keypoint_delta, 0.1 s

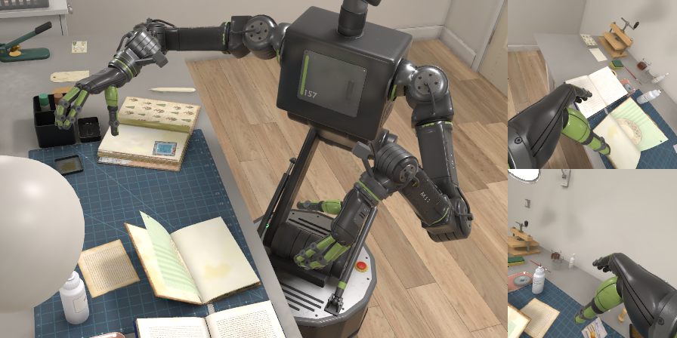R -289 753 973, -12 79 -60, -73 -48 -49, 96, tips 15 -12 123, 21 106 124, 4 106 125, -13 107 122, -28 104 102. L 158 809 754, -79 58 20, 3 -29 96, 96, tips 15 12 123, 21 -106 124, 4 -106 125, -13 -107 122, -28 -104 102. Camera 1024, 5 65 75, 100 -8 0

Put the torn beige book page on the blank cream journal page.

R504505475489510530512511502 L500500500500500501500499501
